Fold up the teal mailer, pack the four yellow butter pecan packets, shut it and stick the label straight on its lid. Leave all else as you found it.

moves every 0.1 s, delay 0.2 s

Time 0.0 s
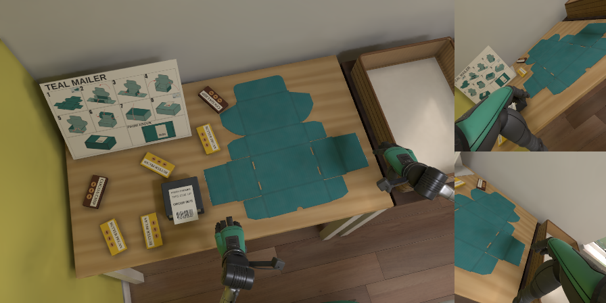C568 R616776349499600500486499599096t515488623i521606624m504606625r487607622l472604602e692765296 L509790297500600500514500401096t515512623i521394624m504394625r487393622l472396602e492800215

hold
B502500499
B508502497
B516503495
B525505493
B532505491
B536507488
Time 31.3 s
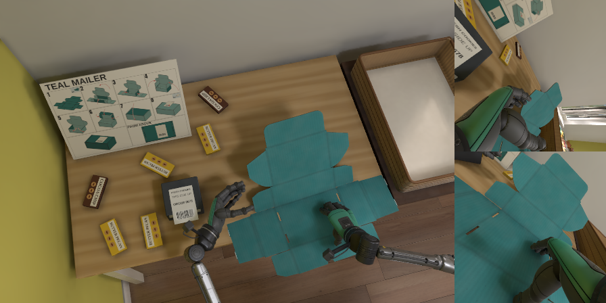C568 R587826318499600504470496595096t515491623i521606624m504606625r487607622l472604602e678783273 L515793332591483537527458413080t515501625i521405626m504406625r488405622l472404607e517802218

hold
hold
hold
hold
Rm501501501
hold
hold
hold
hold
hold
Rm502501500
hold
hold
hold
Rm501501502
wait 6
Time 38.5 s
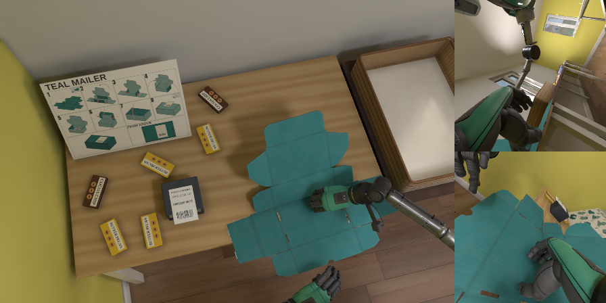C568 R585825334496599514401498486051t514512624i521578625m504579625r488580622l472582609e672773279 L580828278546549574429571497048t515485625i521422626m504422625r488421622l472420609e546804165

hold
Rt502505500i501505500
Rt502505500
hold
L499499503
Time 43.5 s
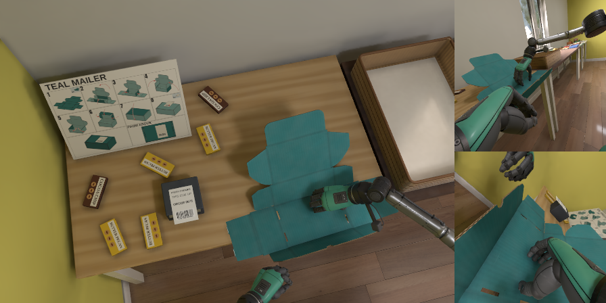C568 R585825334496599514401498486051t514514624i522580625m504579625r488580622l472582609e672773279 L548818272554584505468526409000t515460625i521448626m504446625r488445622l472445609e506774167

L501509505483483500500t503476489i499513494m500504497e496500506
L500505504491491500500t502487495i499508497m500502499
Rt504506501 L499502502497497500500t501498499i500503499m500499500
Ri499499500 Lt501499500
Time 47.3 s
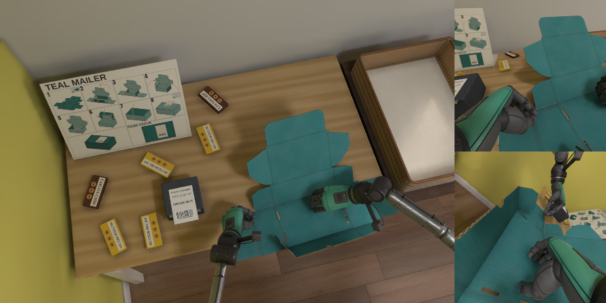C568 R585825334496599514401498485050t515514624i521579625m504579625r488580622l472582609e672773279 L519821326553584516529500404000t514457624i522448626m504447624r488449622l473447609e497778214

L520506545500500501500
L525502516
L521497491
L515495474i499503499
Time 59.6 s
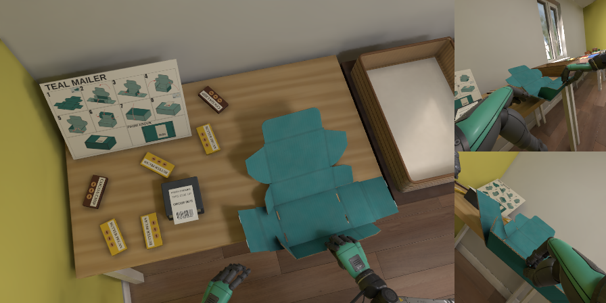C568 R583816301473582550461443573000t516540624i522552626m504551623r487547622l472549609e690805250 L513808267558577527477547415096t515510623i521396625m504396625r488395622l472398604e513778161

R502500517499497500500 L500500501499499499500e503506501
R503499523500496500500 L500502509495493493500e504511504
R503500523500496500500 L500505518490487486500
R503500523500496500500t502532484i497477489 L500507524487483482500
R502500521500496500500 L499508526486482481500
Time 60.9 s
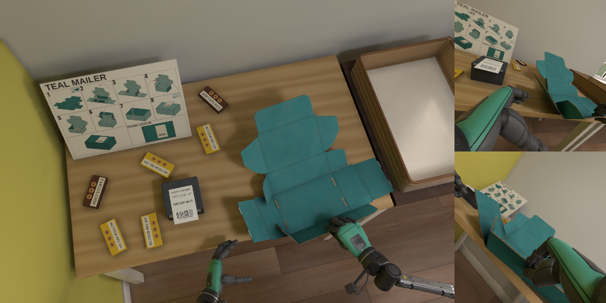C568 R585816315470583547455444570000t516540624i522552626m504551623r487547622l472549609e694799255 L513814292578549539543504410096t515510623i521396625m504396625r488395622l472398604e502774173

L512505536
R500500500 L506502515
L502500501500499501500
Rr502494497
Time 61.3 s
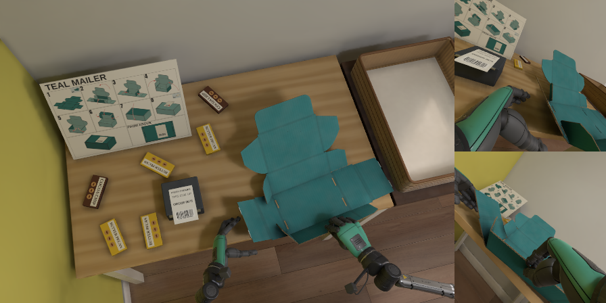C568 R585816315470583547455444570000t516540624i522552626m504551623r487547622l472549609e694800255 L517817309579546541547499412096t515510623i521396625m504396625r488395622l472398604e496773187

hold
hold
L512502510499501501500e494493513
R500500500499500499500 L524504520e489487526
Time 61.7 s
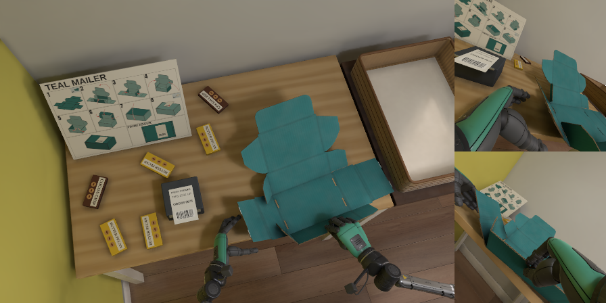C568 R585816315470583547455444570000t516540624i522552626m504551623r488547622l472549609e694800255 L517817309578547542548499412096t515510623i521396625m504396625r488395622l472398604e496773186

L530505526498501502500e488484535
R500500501499500499500 L528506527e491487536
L518503529499501501500e496495535
L507502531499501501500e500504532
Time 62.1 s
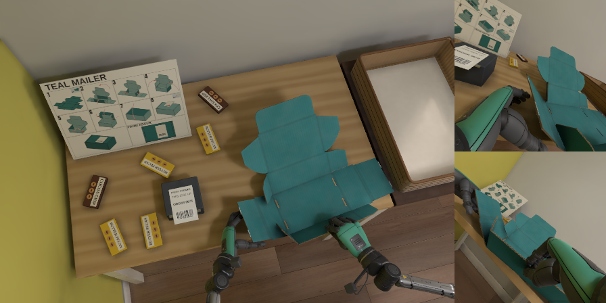C568 R585816315470583546455445570000t516540624i522552626m504551623r488547622l472549609e693799256 L526819317578549540546498411096t515510623i521396625m504396625r488395622l472398604e492768198

L499500535
L495500538500502501500
L493498541501505501500
L493499541501507501500
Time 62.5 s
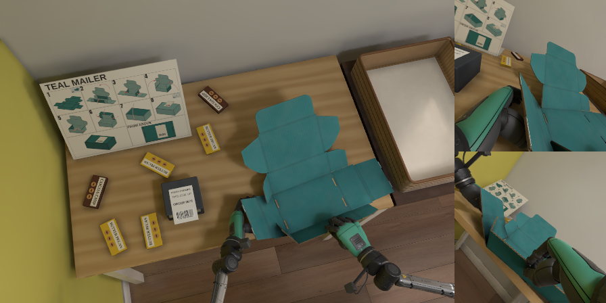C568 R584816315470584546455445570000t516540624i522552626m504551623r488547622l472549609e693799256 L529820329578550538545497411096t515510623i521396625m504396625r488395622l472398604e494773211

L497499536500509501500
L501499529500511500500t501500500
R500499500499500500500 L505498521500515500500
R500499500499500499500 L509499514501517500500
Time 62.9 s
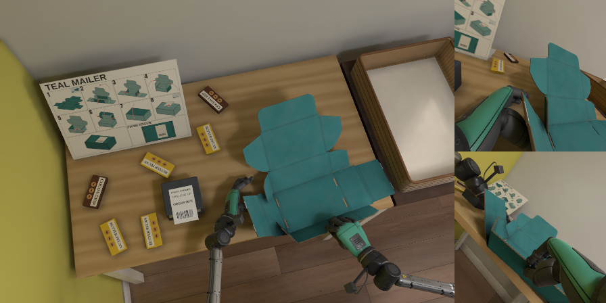C568 R584816315471584546455445570000t516540624i522553626m504551623r488547622l472549609e693799256 L527820344582550529535498406096t514510623i521396625m504396625r488395622l472398604e503783226

R499499502497500498500t501532484i497475488 L512498508501518501500
R498499504495500497500 L513499504500518501500
R497497507493500495500e493488515 L513498501500517501500
R497498509490500494500 L512498500500515500500t502499499
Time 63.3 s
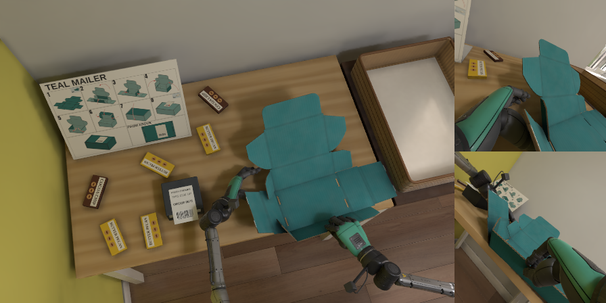C568 R584816315472585544454448572000t516540624i521553626m504550623r488546621l472549609e692798258 L531819349586550509511499401096t515511623i521396625m504396625r488395622l472398604e511784241

R496498511488500492500 L509498499501510500500t502498500
R495499512486500491500 L507498500502506500500t502497500
R494500513485499490500 L505498500502504500500t502496501
R494502514485499490500r500497498 L504499500
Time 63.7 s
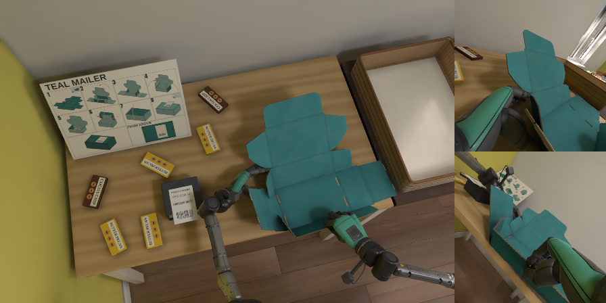C568 R583815318480593532450463578000t516539624i521553626m504550623r488545621l472549609e687793265 L535819348586550494493500400096t515509623i521395624m504396625r488395622l472398604e516781249

R494503514487500491500 L503500500501500500500i501502501
R494505513490500493500 L502500500
R496506508m500498499r500499500 Li501503501
R498507504
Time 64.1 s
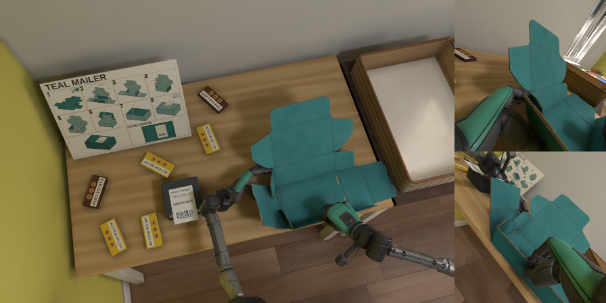C568 R582814323491599514447484583000t516539624i521553626m504550623r488544620l472549609e678787271 L536818348586550493491502400095t516506624i520395624m504396625r488395622l472398604e516782249

hold
Li501500500
Lt502500500
hold
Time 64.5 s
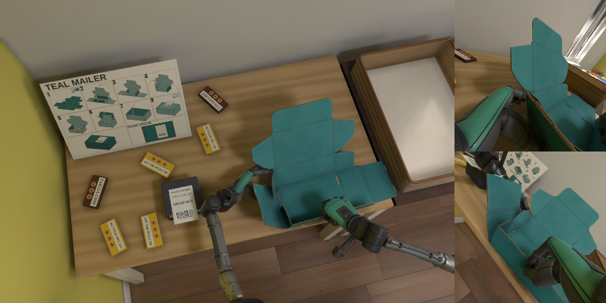C568 R581814324493599511447487584000t516539624i521553626m504550623r487545621l472549609e677786271 L537818348586550493491502400093t516505624i521398625m504396625r488395622l472398604e516782249

Li501498499
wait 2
Li500497499
Li500496499
Lt501500500
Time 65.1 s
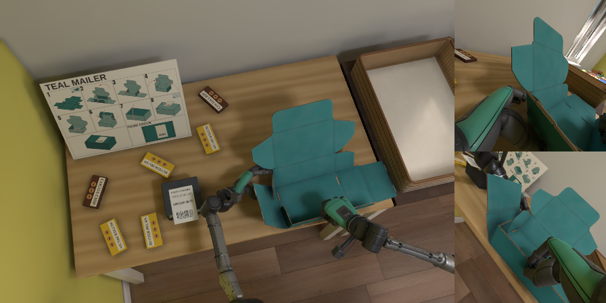C568 R581814324493599511447487584000t516539624i521553626m504550623r487545621l472549609e677786271 L536818348586550493491502400093t516506624i521398626m504396625r488395622l472398604e516782249

Li500496499
Li499500500
Rt500532484m501497498r501499499 Li500501500
hold
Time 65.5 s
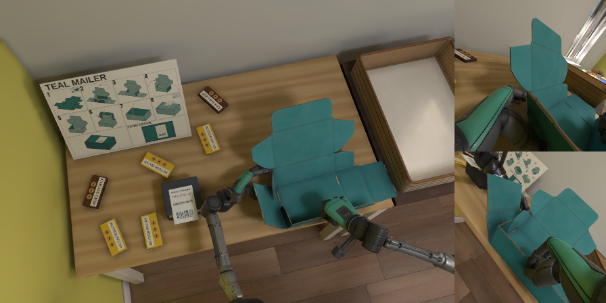C568 R581814324493599511447487584000t516539624i521553626m504550623r487545621l472549609e677786271 L537818348586550493491502400095t516505624i521395624m504396625r488395622l472398604e516782249

L500501501i500501500
hold
Li500498499
Li501497499
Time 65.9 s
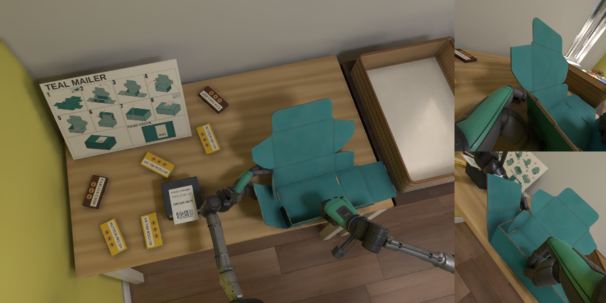C568 R581814324493599511447487584000t516539624i521553626m505550623r488545621l472549609e677786271 L537818348586550494491502400094t516506623i520399626m504396625r488395622l472398604e516782249

Li501496499
Li501496499
Li501496499
Li500499500
hold
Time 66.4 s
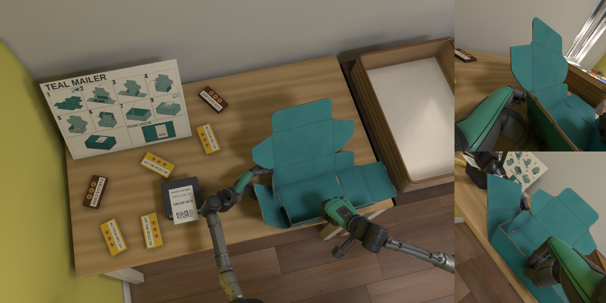C568 R581814324493599511447487584000t516539624i521553626m505550623r488545621l472549609e677786271 L537818348586550493491502400095t516506624i521395625m504396625r488395622l472398604e516782249

Ri497474487m500498499r500499500 Li500501500
hold
Lt500500501
hold
hold
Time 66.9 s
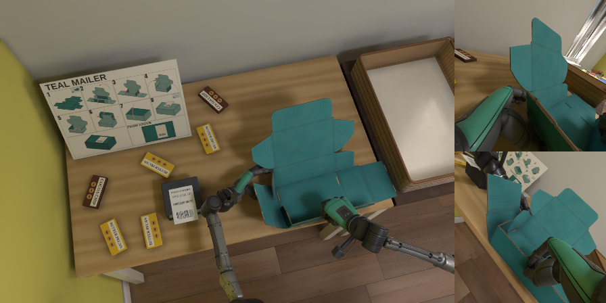C568 R581814324493599511447487584000t516539624i522553626m505550623r488545621l472549609e677786271 L537818348586550493491502400095t516506624i521396624m504396625r488395622l472398604e516782249

Lt501500499
Lt501500499
hold
hold
Lt501499501i500501500
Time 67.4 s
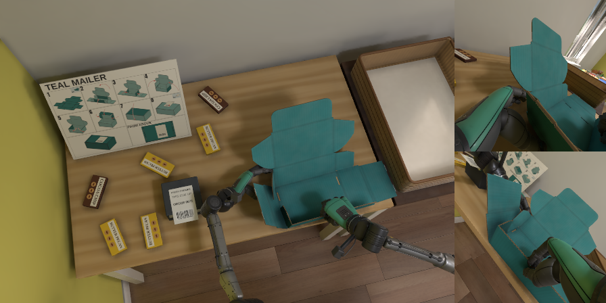C568 R581814324493599511447487584000t516539624i522553626m505550623r488545621l472549609e677786271 L537818348586550493491502400096t515506623i521396624m504396625r488395622l472398604e516782249

hold
Li500502501
Lt501500500i500504501
Li500505501
Li500506501
Li500505502
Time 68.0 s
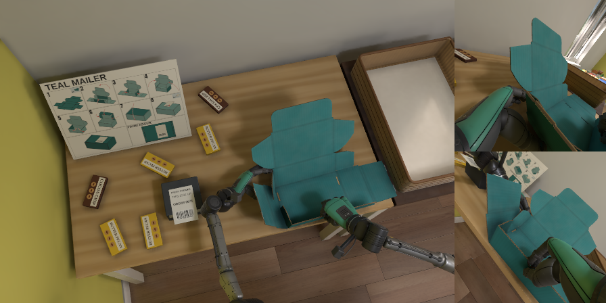C568 R581814324493599511447487584000t516539624i522553626m505550623r488545621l472549609e677786271 L537818348586550493491502400095t515506624i521398625m504396625r488395622l472398604e516782249

Li500507502
hold
hold
Rt499532484i497473487r500501500
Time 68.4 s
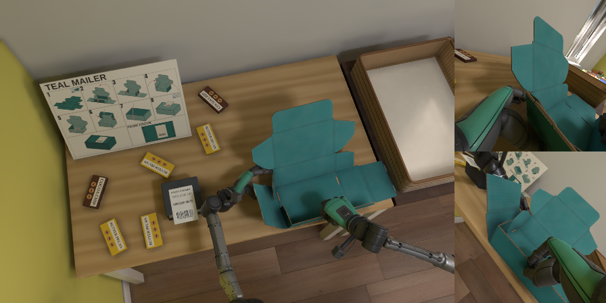C568 R581814324493599511447487584000t516539624i522553626m505550623r488545621l472549609e677786271 L537818348586550494491502400093t515507624i521402627m504396625r488395622l472398604e516782249

hold
Lt502499500i500502500
Ri498474487r501497498
hold
Li501503501
Rr500499499 Lt501500500i501504501
Li501503501
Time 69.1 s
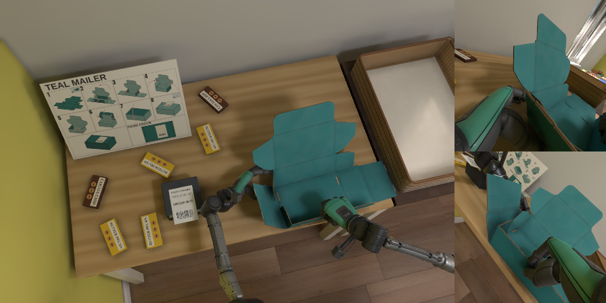C568 R581814324493599511447487584000t515539624i520553626m505550623r488545620l472549609e677786271 L537818348586550493491502400091t516506624i521404626m504396625r488395622l472398604e516782249

Li500502500
hold
Li500501500
hold
hold
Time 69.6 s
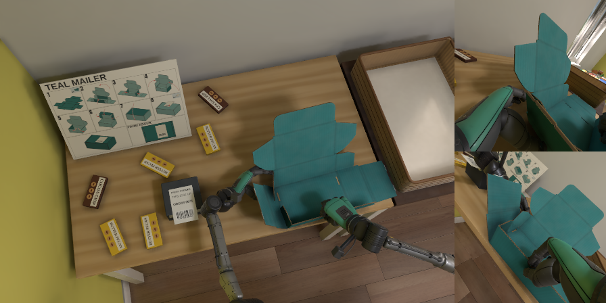C568 R581814324493599511447487584000t515539624i520553626m505550623r488545620l472549609e677786271 L537818348586550494491502400091t516507624i521405627m504396625r488395622l472398604e516782249

Li500503501
hold
hold
Li500502500
Li500501500
hold
Li499500500
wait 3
Li501500500
Rt500531485i498473486m500498499r500499500
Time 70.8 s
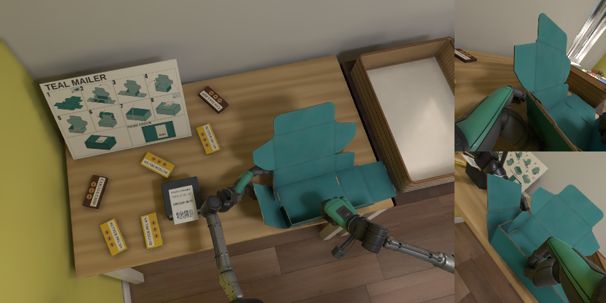C568 R581814324493599511447487584000t515539624i521553626m505550623r488545621l472549609e677786271 L537818348586550493491502400092t516507623i521404627m504396625r488395622l472398604e516782249

hold
hold
hold
hold
Lt502500500
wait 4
Lt502500500i501500500
hold
hold
Lt502500500
hold
hold
Li499500500
hold
hold
Li500501500
hold
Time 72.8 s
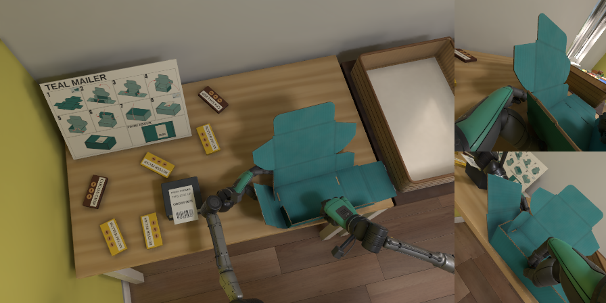C568 R581814324493599511447487584000t515539624i521553626m505550623r488545621l472549609e677786271 L537818348586550493491502400092t517507623i520403626m504396625r488395622l472398604e516782249

hold
Li501502501
hold
Rt499531485m500499500r500498499
Li500501500
hold
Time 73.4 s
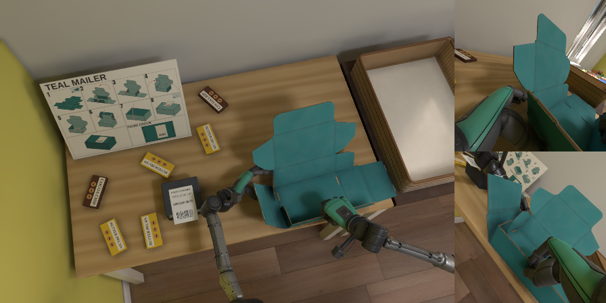C568 R581814324493599511447487584000t515539624i521553626m505550624r488545620l472549609e677786271 L537818348586550494491502400092t517507623i521404627m504396625r488395622l472398604e516782249

Li500499500
hold
Li501499500
Li501499499
Li501498499
Li500496499
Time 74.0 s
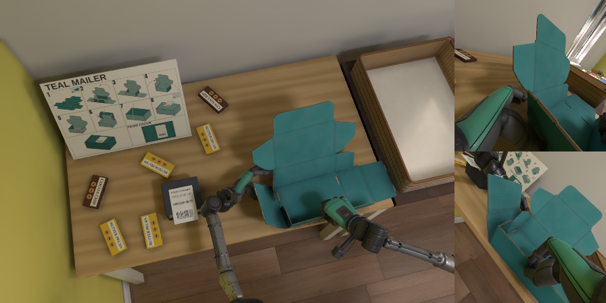C568 R581814324493599511447487584000t515539624i521553626m505550624r487545620l472549609e677786271 L537818348586550494491502400092t517507623i521403627m504396625r488395622l472398604e516782249

Li500494498
Li500494498
Li500495498
Li501494498
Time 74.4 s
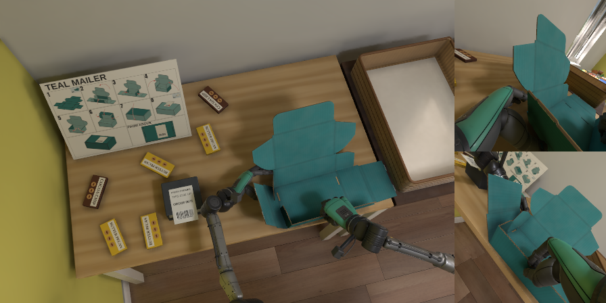C568 R581814324493599511447487584000t515539624i521553626m505550624r488545620l472549609e677786271 L537818348586550494491502400093t517507623i521401626m504396625r488395622l472398604e516782249

Li501493498
hold
Li500497499
Lt502500500
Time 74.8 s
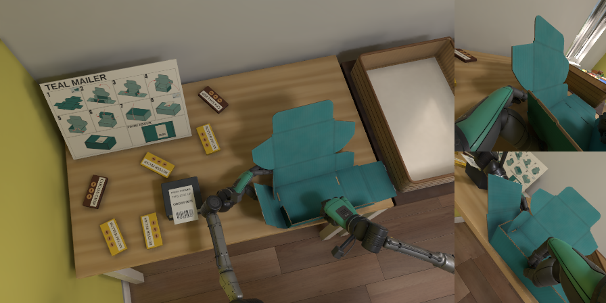C568 R581814324493599511447487584000t515539624i521553626m505550624r488545620l472549609e677786271 L537818348586550493491502400095t517507623i521397625m504396625r488395622l472398604e516782249

hold
Li500501500
Lt502499500
hold
hold
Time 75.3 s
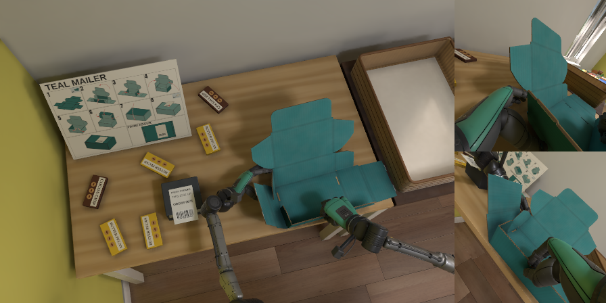C568 R581814324493599511447487584000t515539624i521553626m505550624r488545620l472549609e677786271 L537818348586550493491502400096t517507623i521396624m504396625r488395622l472398604e516782249

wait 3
Li500501500
hold
hold
Lt501499501i500502501
Li500504501
Li500505501
Lt501499500i500506502
Li500507502
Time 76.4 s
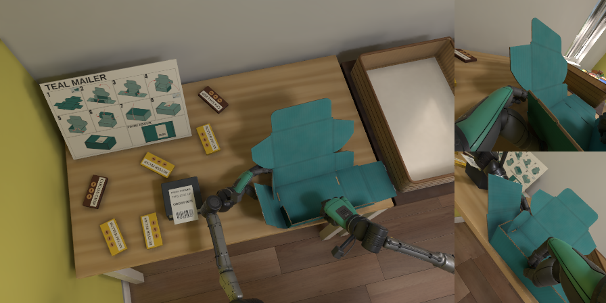C568 R581814324493599511447487584000t515539624i521553626m505550624r488545620l472549609e677786271 L537818348586550493491502400094t517507624i521399625m504396625r488395622l472398604e516782249

Lt501500499i500507502
Lt501500500
Lt501499500
hold
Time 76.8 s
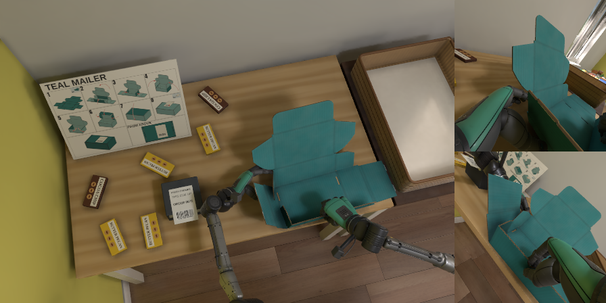C568 R581814324493599511447487584000t515539624i521553626m505550624r488545620l472549609e677786271 L537818348586550494491502400092t517507623i521403626m504396625r488395622l472398604e516782249

hold
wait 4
Li501503500
hold
Rt499530486i497472486m500498499r501497499
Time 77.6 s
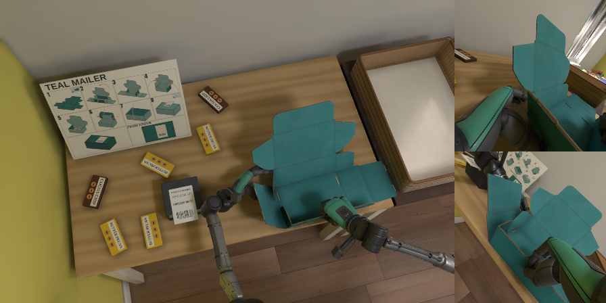C568 R581814324493599511447487584000t515539624i521553626m505550624r488545620l472549609e677786271 L537818348586550493491502400091t517506623i521404627m504396625r488395622l472398604e516782249

Li500504501
Li500505502
hold
Li500503500
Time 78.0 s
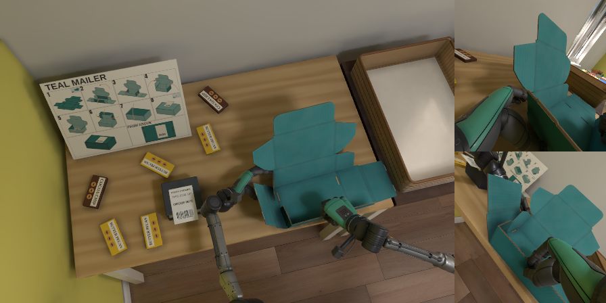C568 R581814324493599511447487584000t515538625i521552626m504550623r488544620l472549609e677786272 L537818348586550493491502400091t517506623i521405627m504396625r488395622l472398604e516782249

Li500501500
Li500499499
Li500498499
hold
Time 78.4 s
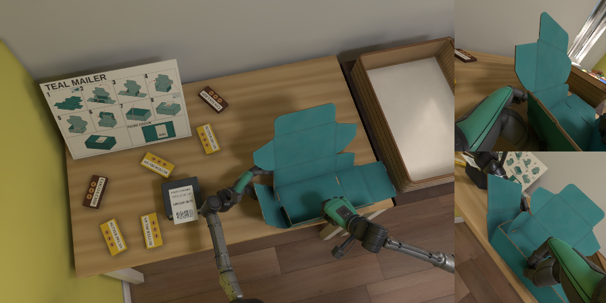C568 R581814324493599511447487584000t515538625i521552626m504550623r488544620l472549609e677786272 L537818348586550493491502400090t517506623i521405627m504396625r488395622l472398604e516782249

Li499500500
Li500502501
Li500503501
Li500501500
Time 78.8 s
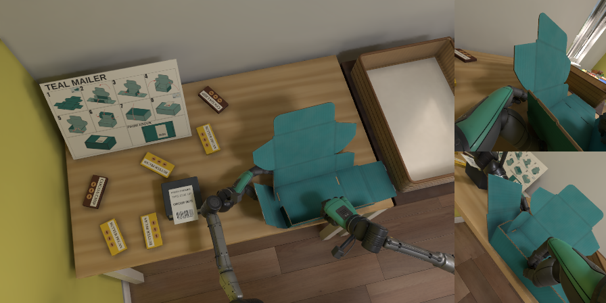C568 R581814324493599511447487584000t515538625i521552626m504550623r488544620l472549609e677786271 L537818348586550493491502400091t517506623i520404626m504396625r488395622l472398604e516782249

hold
Lt502500500
Li500501501
Li500502501
Li501501500
hold
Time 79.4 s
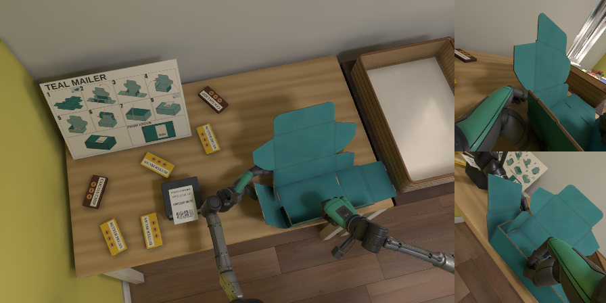C568 R581814324493599511447487584000t515538625i521552626m504550623r488544620l472549609e677786272 L537818348586550493491502400091t517506623i520404627m504396625r488395622l472398604e516782249

Li501499499
hold
Li500501500
Li500503501
Li500504501
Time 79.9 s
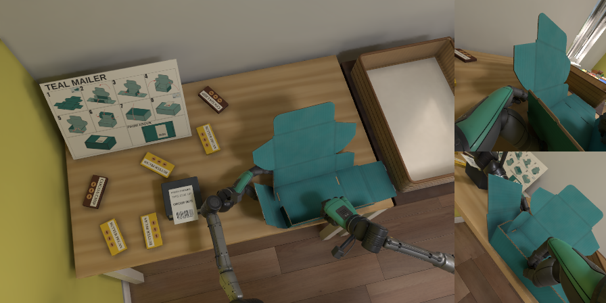C568 R581814324493599511447487584000t515538625i521552626m504550623r488544620l472549609e677786272 L537818348586550493491502400091t517506623i521405627m504396625r488395622l472398604e516782249

hold
Li500502501
Li500502501
Li500501500
hold
Li500500499
R499508501 L505500501500503499500
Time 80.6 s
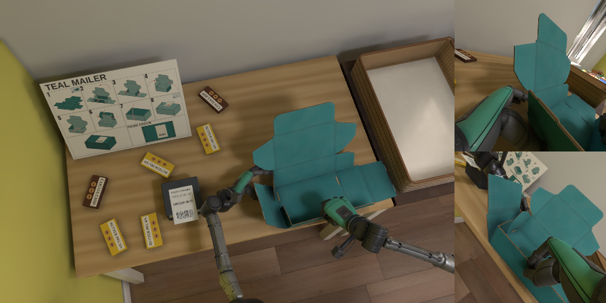C568 R581814324493599511447487584000t515538625i521552626m504550623r488544620l472549609e677786272 L537818348586550494491502400091t517506623i521405627m504396625r488395622l472398604e516782249

R499509502 L511499501500507499500t501499500
R499510502 L515498502502510498500i500501501
R499511503 L516498501503512497500i501502501
L515498497504510496500i501503501
